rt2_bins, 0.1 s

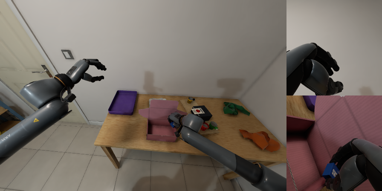R 504 -229 901, 13 -18 -97, 91 42 5, 29, tips 16 24 123, 26 70 125, 6 70 125, -14 43 56. L 558 179 1272, 66 -52 -55, -53 20 -82, 24, tips 16 -26 124, 25 -67 125, 6 -67 124, -14 -68 121. Base. Camera 135 -3 1485, 76 -3 -65, -4 -100 0

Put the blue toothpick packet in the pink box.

0 131 140 123 126 129 136 217 128 128 128 128 128 128 128 128 128 128 128 128 128 128 128 128 128 128 191 128 128 128 128 128 128 128 128 128 128 128 128 128 128 128
